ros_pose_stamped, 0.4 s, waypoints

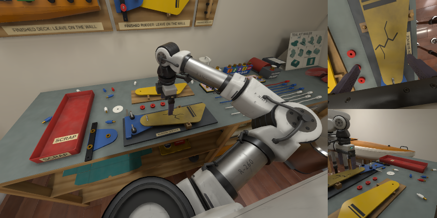R 622 -147 115, 1 0 -100, -100 1 -1, 110. Base. Camera 248 -23 474, 68 -20 -71, -29 -96 0
pose: {position: {x: 0.6221, y: -0.1471, z: 0.1152}, orientation: {x: -0.705, y: 0.709, z: -0.001, w: 0.002}}
gripper: {position: 0.1095}
base: {forward: 0.0000, left: 0.0000, turn_left: 0.000}

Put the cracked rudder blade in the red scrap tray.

pose: {position: {x: 0.5926, y: -0.1958, z: 0.0890}, orientation: {x: -0.704, y: 0.710, z: 0.000, w: 0.000}}
